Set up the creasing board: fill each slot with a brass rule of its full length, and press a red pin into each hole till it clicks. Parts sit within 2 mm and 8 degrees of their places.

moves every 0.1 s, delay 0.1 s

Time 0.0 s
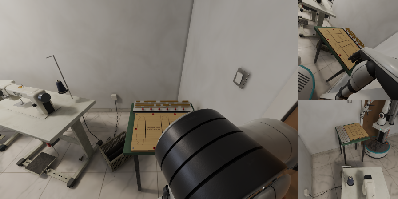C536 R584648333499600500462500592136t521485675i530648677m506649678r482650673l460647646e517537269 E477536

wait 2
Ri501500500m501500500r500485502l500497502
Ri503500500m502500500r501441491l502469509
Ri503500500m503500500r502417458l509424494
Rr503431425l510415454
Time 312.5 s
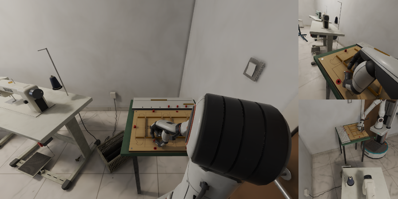C536 R506664369460591492451486586004t524549654i525586657m509561605r486557594l470555584e526538281 E477536

R501501497i500501500
R501500497
R502500497
R502500497
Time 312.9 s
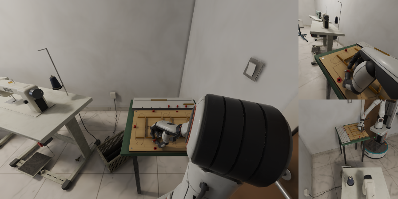C536 R506665368460591492451486586004t524549654i525587657m509562605r486557594l470555584e526538280 E477536

R501500497
R501501497
R502501498
R502500498
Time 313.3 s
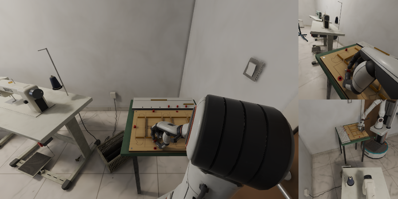C536 R507665366460591492451486586004t524549654i525587657m509562605r486557594l470555584e526538280 E477536

R502500497
R501501497
R501501497
R502500497
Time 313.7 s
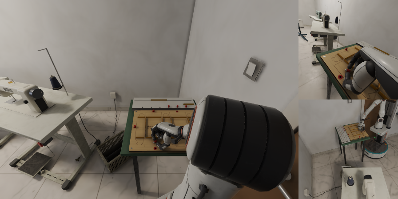C536 R507665365460591492451486586004t524549654i525587657m509562605r486557594l470555584e526538280 E477536

R502500497
R501501497
R501501497
R502500497
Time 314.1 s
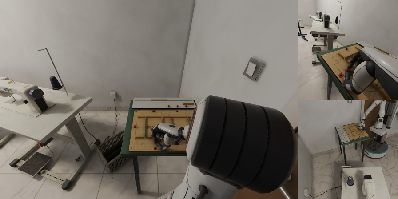C536 R508666364460591492451486586004t524549654i525588657m509562605r486557594l470555584e525537279 E477536

R502500497
R501500497
R501500497
R502501497i500499500
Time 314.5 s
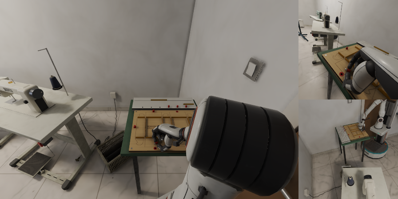C536 R509666363460591492451486586004t524549654i525588657m509562605r486557594l470555584e525537278 E477536

R502501497
R501500497
R501500498i500499500
Ri500498500
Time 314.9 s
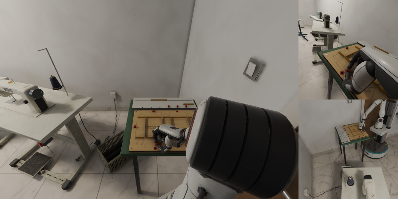C536 R509666362460591492451486586004t524549654i525587657m509561605r486557594l470555584e525537278 E477536

hold
Ri500498499
Ri500498499
hold
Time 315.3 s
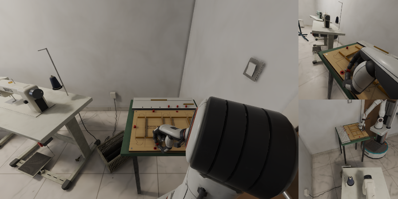C536 R510666362460591492451486586003t524549654i525586657m509561605r486557594l470555584e525537278 E477536

hold
Rt500500501
hold
R500499501499501499500
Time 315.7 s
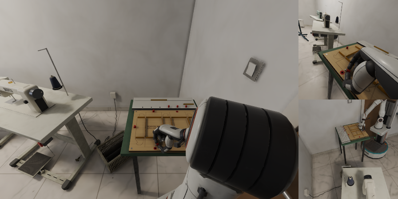C536 R510666362460591492451486586003t524549654i525585656m509561605r486557594l470555584e525537278 E477536

R500499503498503499500i500501500
R500499504498504499500i500502501
R500499504498503499500i500503501
R500499503498502499500
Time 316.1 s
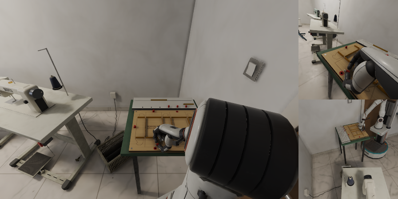C536 R510666363461592491454489588004t524549655i526586657m509561605r486557594l470555584e525537277 E477536

R500501501
R500502500
R500502500
R500500500
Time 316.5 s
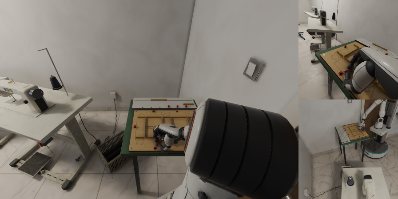C536 R510666363462592490455491589004t525549655i526588657m509561605r486557594l470555584e525537277 E477536

hold
Rt499500500
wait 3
Rt500503500i500498500
Rt500504500i500497500
Rt500504500
Rt500503500i500497500
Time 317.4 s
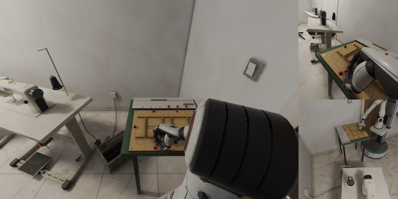C536 R510666363462592490455491589000t525552655i526586657m509561605r486557594l470555584e525537277 E477536

Rt500503500i500497500
Rt500498500i500496500
Rt500499499i500499498m500500499r500500499
Rt500502498i500497497m500500496r500500496l501501497
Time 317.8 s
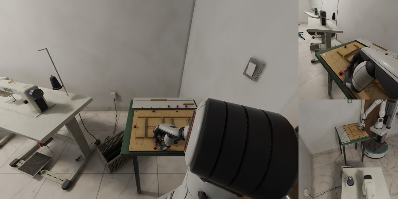C536 R510666363462592490455491589000t525553655i525584658m509561605r486557594l470555584e525537277 E477536

Rm500499495l501501496
Rm500500495r500500496
Ri500498500m500500495r500500496l501501497
Ri500497500m500500495r500500496l500501497
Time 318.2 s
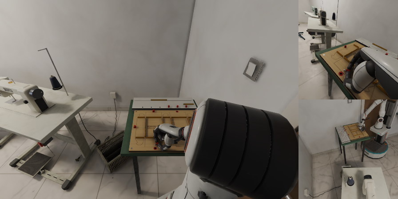C536 R510666363462592490455491589000t524553654i526583656m509561600r486557590l470556581e525537277 E477536

Rm500500496r500501496l500501497
R500499500t501503499m500500496r500501496l500501497
R500497500m500501497r500501496l500501497
R500495500r500501497l500501497
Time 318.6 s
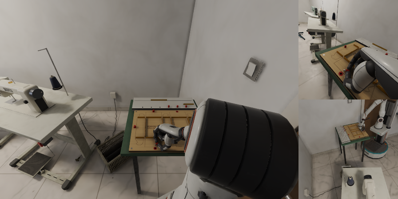C536 R510666363462592490455491589000t524553654i526582657m509561594r486558585l469558577e525537277 E477536

R500493499m500502498r500502498
R500491500t500503499
R500489501
R500488502
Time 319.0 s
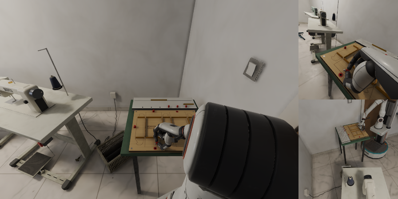C536 R510663364462592490456491589000t525553654i526582657m509564591r486560582l469559574e523537273 E477536

R500488504
R500489505
R500493503
hold
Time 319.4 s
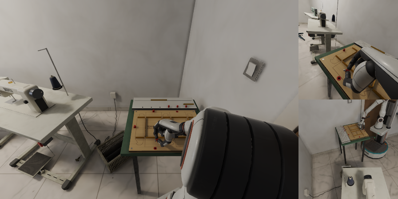C536 R510658365462592490455491589000t525553654i525582657m509564591r486560582l469559574e522537271 E477536

hold
R500500500
hold
R500498501500501499500
R498495504500501498500
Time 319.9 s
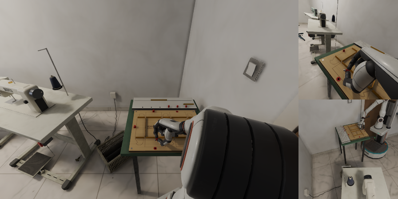C536 R510658365462592490456491589000t525553654i526582657m509564591r486560582l469559574e522537271 E477536

R496490509501502495500
R493483517502503490500
R490479524503504487500
R489482529504505485500i501496498r499501499
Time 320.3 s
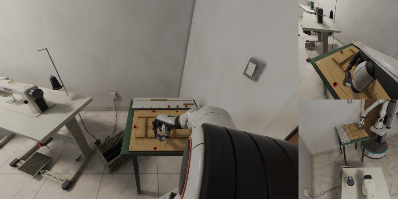C536 R507652373474596493459495591000t525553654i525582657m509564591r486560582l469559574e520538264 E477536

R488488530504505483500
R489494528505505485500
R490497526505505486500
R491499522504504488500
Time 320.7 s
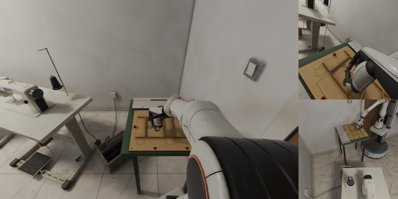C536 R504649384495600499464499593000t525553654i526582657m509564591r485560581l469559574e523538263 E477536

R491499520504503489500
R493500518503503490500
R493499517503503491500
R493500517503503491500
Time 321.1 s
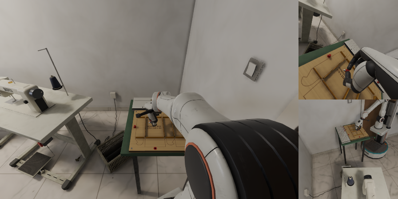C536 R502649393511599503469501595000t525553654i526582657m509564591r485560581l469559574e524537269 E477536

R493500518503503491500
R494500518503503491500
R493501519503503489500
R491501523503504487500
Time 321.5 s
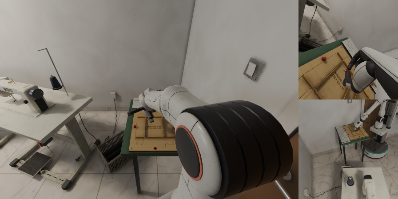C536 R499649402527596506474502596000t525553654i526582657m509564591r485560581l469559574e521538280 E477536

R490501527503505485500
R490501530504505484500
R489501531505505483500
R488501533505505482500
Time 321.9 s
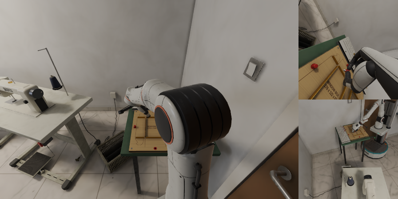C536 R495649415549587508482502598000t525553654i526582657m509564591r485560581l469559574e513541296 E477536

R488502533504506482500
R489502532504506482500
R490502532504505482500
R490503533504505482500
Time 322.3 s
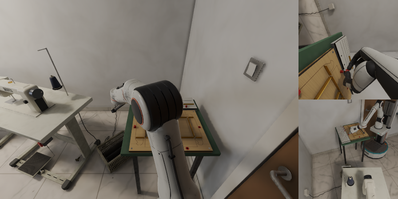C536 R489650427571571506491500600000t525553654i526582657m509564591r485560581l469559574e497552311 E477536

R490503532504505482500
R492503529504505483500
R493504526504504484500
R496506518502503488500
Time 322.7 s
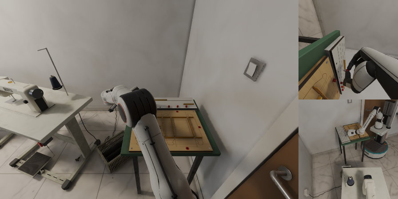C536 R485650441586551504499495600000t525553654i526582657m509564591r485560581l469559574e484569326 E477536

R499508510501502493500
R501511504
R501513500
R501512499
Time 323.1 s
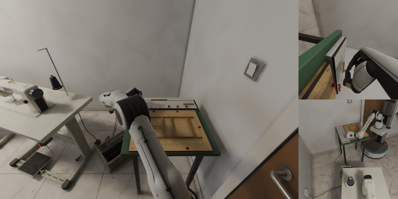C536 R485654443589546502500494600000t525553654i526582657m509564591r485560581l469559574e481575330 E477536

R501510500t500504498i500497499
R501507500
R501504499
R501502499
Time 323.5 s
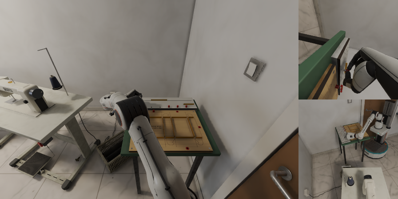C536 R485658443589545503500494600000t525553654i526582657m509564591r485560581l469559574e480577331 E477536

hold
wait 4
R502498499
hold
hold
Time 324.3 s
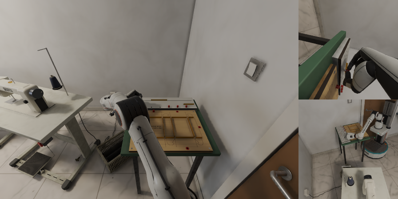C536 R485658443589546503500494600000t525553654i526582657m509564591r485560581l469559574e481577331 E477536

hold
R501501499
R501503499
R501504499
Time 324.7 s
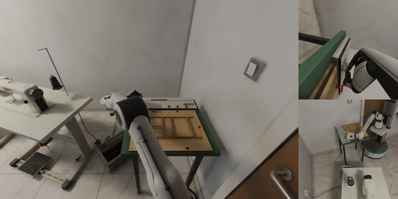C536 R485659443589546503500494600000t525553654i526582657m509564591r485560581l469559574e480577331 E477536

R501504499
R501504499
R501503499
R501503499
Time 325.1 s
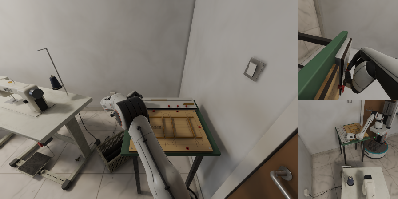C536 R485661443589546503500495600000t525553654i526582657m509564591r485560581l469559574e480578332 E477536

R501503499
R501502499
Ri500498499
R501500500t500502499m500499502r500499501l501499501
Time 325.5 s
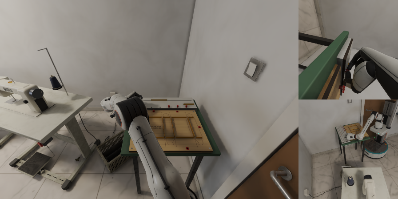C536 R485662443589546503500494600000t524554654i526582657m509564591r485560581l469559574e480579332 E477536

Rm500499503r500499503l501499502
Rt501503499
Rt500502500i500499500m500500501r500500501
Rt500501500i500499500m500500499r500500498l500500499
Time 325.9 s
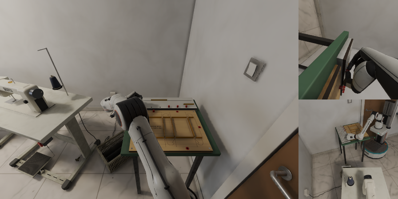C536 R485662443589546503500495600000t524554654i526582657m509562594r486559584l469558576e480579332 E477536

Rt500499500i500501500m500501498
Rt500498500i500502500
Rt501497500i500503500m500500499
Rt500497500i499503500
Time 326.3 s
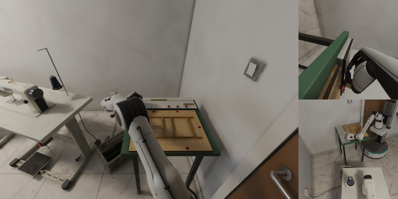C536 R485663443589546503500495600000t524552654i525584657m509563592r486559582l469558575e480579332 E477536

Rt500495500i499504500m500499505r500499503l500500502
Rm500499508l501497504
Rt501496500m500499510r500499508l502496505
Rm500500503r500499507l502497504
